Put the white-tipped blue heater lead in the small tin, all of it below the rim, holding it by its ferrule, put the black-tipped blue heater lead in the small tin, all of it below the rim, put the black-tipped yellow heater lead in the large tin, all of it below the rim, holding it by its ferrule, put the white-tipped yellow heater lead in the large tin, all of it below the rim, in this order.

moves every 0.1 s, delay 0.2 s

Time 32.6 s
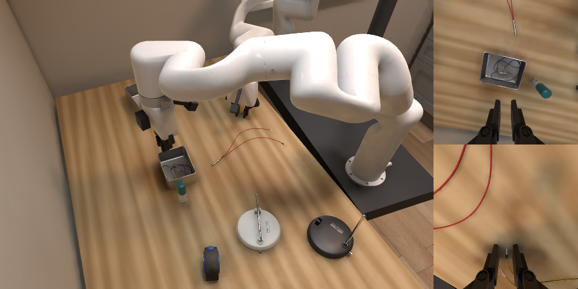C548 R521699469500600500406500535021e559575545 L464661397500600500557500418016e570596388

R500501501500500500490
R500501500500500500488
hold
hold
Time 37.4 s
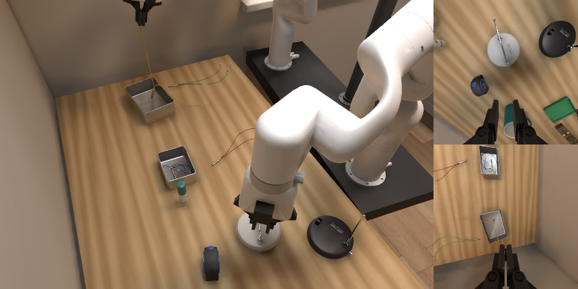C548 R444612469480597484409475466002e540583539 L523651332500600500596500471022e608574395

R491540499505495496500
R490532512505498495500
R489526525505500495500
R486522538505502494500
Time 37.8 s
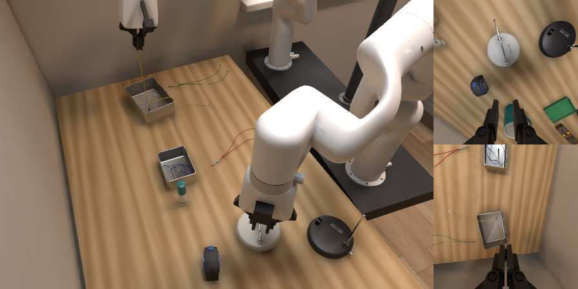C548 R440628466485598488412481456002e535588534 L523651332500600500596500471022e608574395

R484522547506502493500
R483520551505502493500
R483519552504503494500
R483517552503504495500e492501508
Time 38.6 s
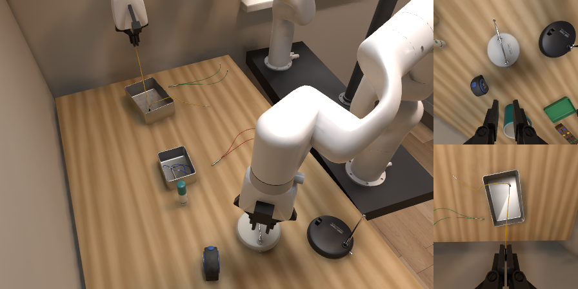C548 R429644500500600499408499461002e528590539 L523651332500600500596500471022e608574395

R503514510500504501500
R509516495501504500500
R514515482500504500500
R518515469500504500500
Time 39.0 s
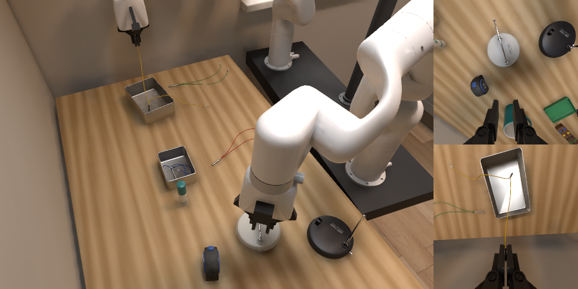C548 R428650509500600500406500466002e529588542 L523651332500600500596500471022e608574395

R519515461500504500500
R520515451500504500500
R518514447500504500500
R514514446500504501500
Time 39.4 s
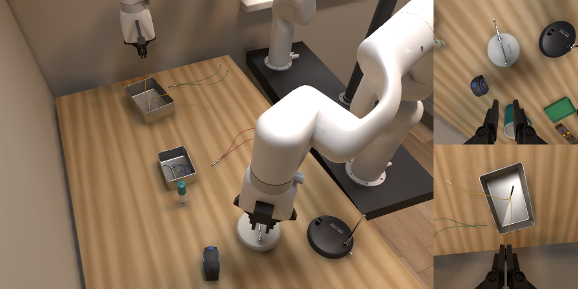C548 R435656496500600500404500471002e532587540 L523651332500600500596500471022e608574395

R509514447500504501500
R503515449499503501500
R495515456499503501500e488528477
R488514467497503503500
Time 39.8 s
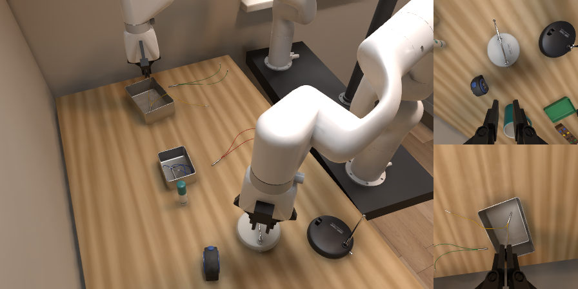C548 R440661475500600500403500476002e532592532 L523651332500600500596500471022e608574395

R486514477497503504500
R486516495498503502500
R489518510500502499500
R494521524501502498500
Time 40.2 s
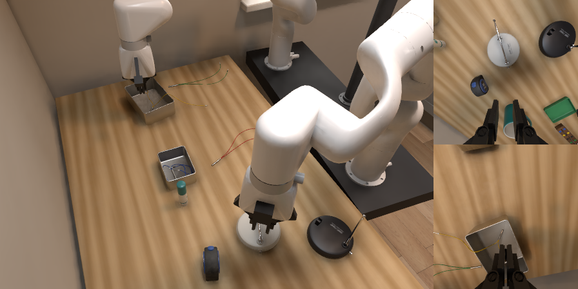C548 R436667463496600498402496480002e527601525 L523651332500600500596500471022e608574395

R499522530502501498500
R502519529502501498500
R502513523
R502507514
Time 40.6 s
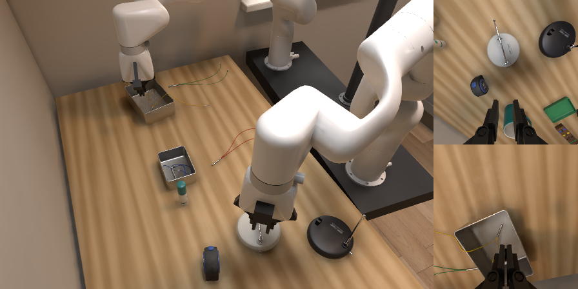C548 R434675472499600499402499482002e526601526 L523651332500600500596500471022e608574395

R501502506
hold
hold
R500500500
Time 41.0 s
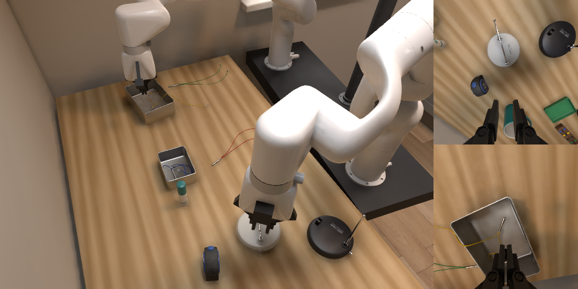C548 R435678477500600500401500483002e527598528 L523651332500600500596500471022e608574395

R501503501
R502509503
R503517506
R503524507
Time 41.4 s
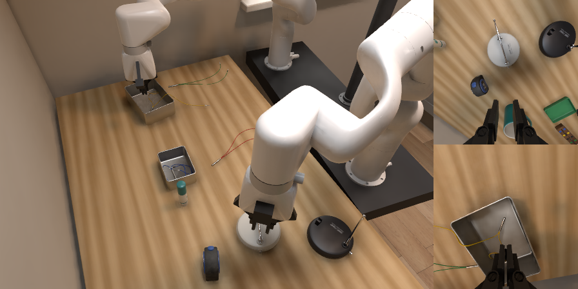C548 R435678477500600500401500483002e527598528 L523651332500600500596500471022e608574395

R503528507
R503530505
R502526503
R501520501
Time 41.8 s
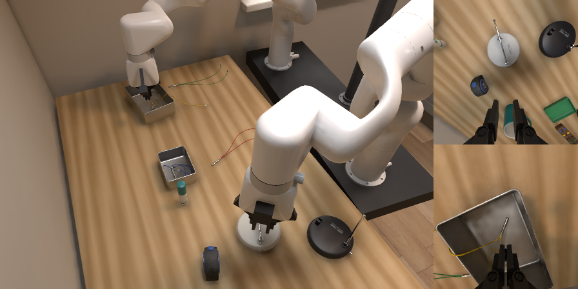C548 R436687480500600500402500483002e527598528 L523651332500600500596500471022e608574395

R500512500e500505495
hold
hold
R499499500
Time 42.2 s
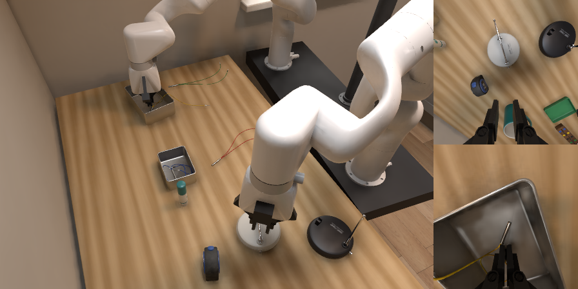C548 R436695480500600500401500483002e527600527 L523651332500600500596500471022e608574395

hold
R500500500500500500510
hold
hold
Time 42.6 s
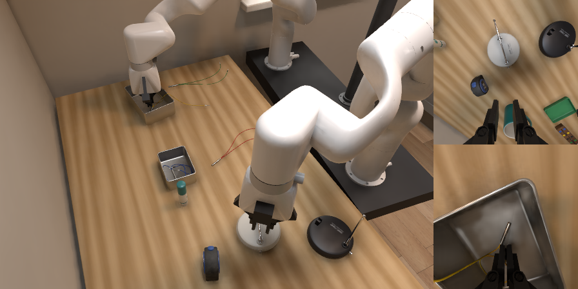C548 R436695480500600500401500483002e527600526 L523651332500600500596500471022e608574395

hold
hold
hold
hold
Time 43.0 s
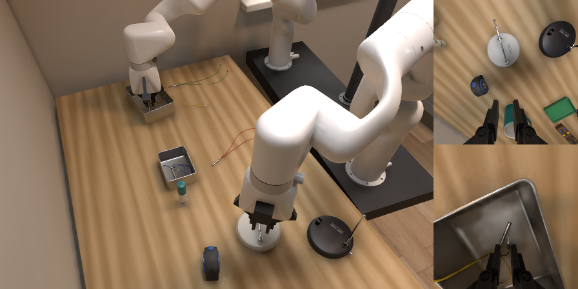C548 R436695480500600500401500483016e527600526 L523651332500600500596500471022e608574395

R500493500
R500484500500501500500
R499467499500503500500
R502456500500508500500
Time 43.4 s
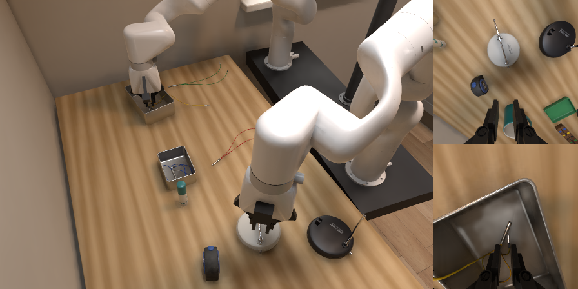C548 R437693480500600500401500483016e527600526 L523651332500600500596500471022e608574395

R512455500500523500500
R525463501500537500500
R543482502500546499500
R556497503500548499500
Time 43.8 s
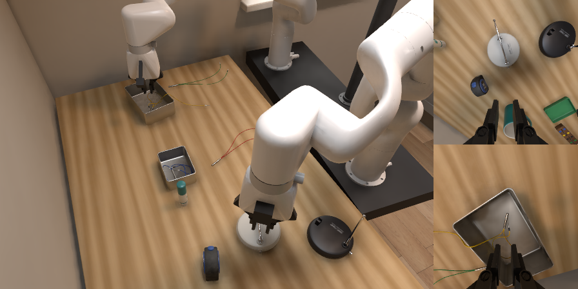C548 R439677480499600500400499503016e531595529 L523651332500600500596500471022e608574395

R564503504500549499500e544471515
R565505503501548500500
R564508504501548500500
R561511503501547500504
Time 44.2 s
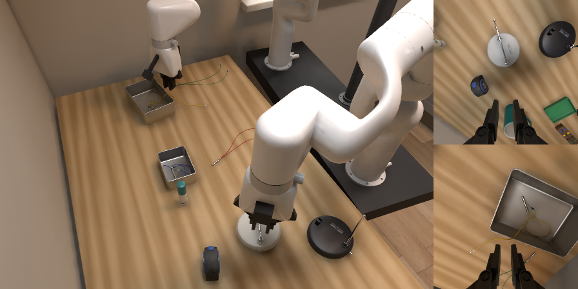C548 R460675481500600499422501562016e545584534 L523651332500600500596500471022e608574395

R555517503500544499500
R547520501500539500505
R531519501501528500500
R520514500501519500500
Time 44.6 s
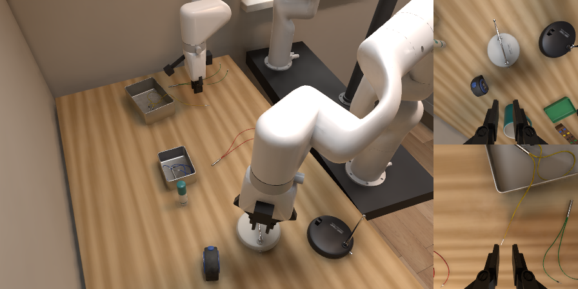C548 R483680482500600499472501596021e557576544 L523651332500600500596500471022e608574395

R509507500
hold
hold
R500500500499500500500
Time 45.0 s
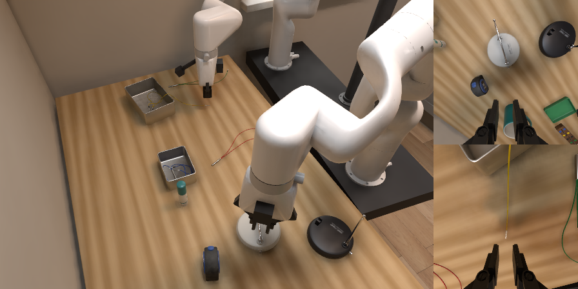C548 R490685482500600500495500600021e559575546 L523651332500600500596500471022e608574395

hold
hold
hold
R499505500500501500500
R499512500500503500500
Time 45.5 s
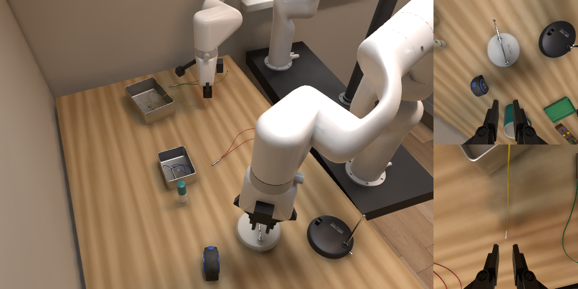C548 R490685483500600500495500600021e559575547 L523651332500600500596500471022e608574395

R498523501501505500500
R498528502500506500500
R497527502500505500500
R499521502
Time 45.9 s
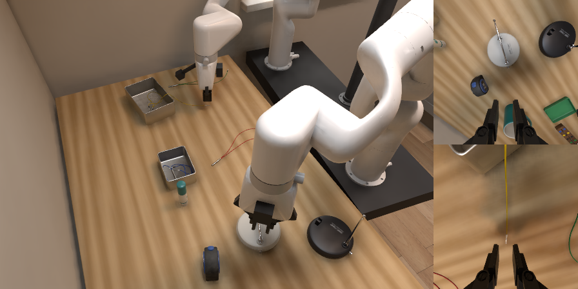C548 R490691482500600500499500600021e559576543 L523651332500600500596500471022e608574395

R500513500500501500500
R500508501
R499504500
R500501499
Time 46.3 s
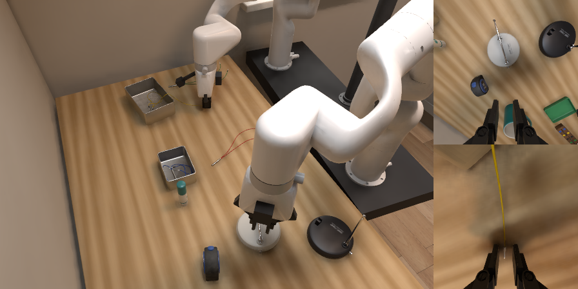C548 R489698483500600500503500600021e558578538 L523651332500600500596500471022e608574395

hold
hold
R500501500500500500490
R500501500500500500490
R500501500500500500490
